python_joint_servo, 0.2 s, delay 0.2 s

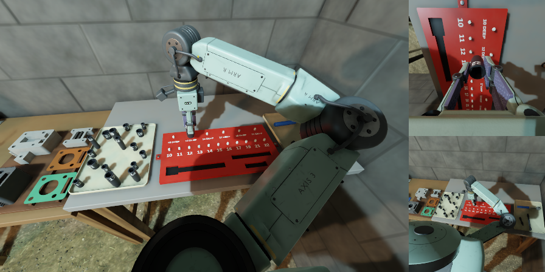R joints 66 107 -66 116 -64 103 -32, 614 -22 115, 0 0 -100, 100 -2 0, 28. Torso joints 580. Base. Camera 235 -13 460, 68 -11 -73, -16 -99 0
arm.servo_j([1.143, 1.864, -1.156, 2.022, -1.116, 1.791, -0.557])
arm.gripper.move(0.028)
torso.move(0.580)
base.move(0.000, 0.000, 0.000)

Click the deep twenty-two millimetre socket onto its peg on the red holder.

arm.servo_j([1.341, 1.872, -1.208, 1.895, -1.164, 1.800, -0.891])
arm.gripper.move(0.000)
torso.move(0.579)
